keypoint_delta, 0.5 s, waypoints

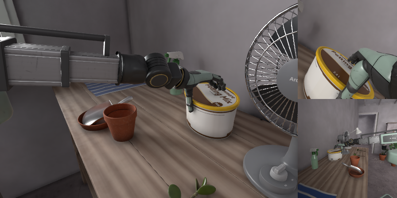R 172 272 600, 40 89 21, 79 -45 42, 96, tips 14 -18 121, 21 106 124, 4 106 125, -12 107 121. Camera 390, -2 41 91, 100 6 0

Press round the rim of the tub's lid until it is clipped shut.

R511501508507496503494503496t503515505i501500500m500500500r500500500
